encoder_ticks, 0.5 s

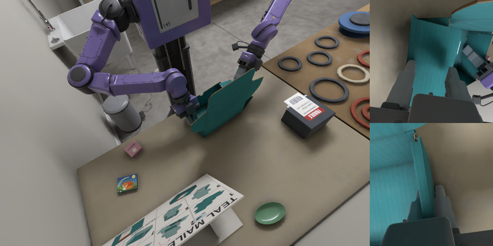R joints 61 52 97 117 -114 -83 88, 508 -154 23, 48 6 -88, 13 -99 0, 13. L joints 68 63 95 121 -82 -45 74, 465 89 89, 26 -67 -70, 9 -70 70, 44. Torso joints 777. Base. Camera 890 -286 653, -55 13 -83, 45 88 -15
2745,2641,3155,3382,749,1101,3044,13,2817,2766,3134,3421,1115,1541,2893,44,777,0,0,2048

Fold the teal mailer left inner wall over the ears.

2735,2640,3150,3377,716,1122,3046,4,2902,2598,3093,3370,1045,1338,3138,57,775,0,0,2048
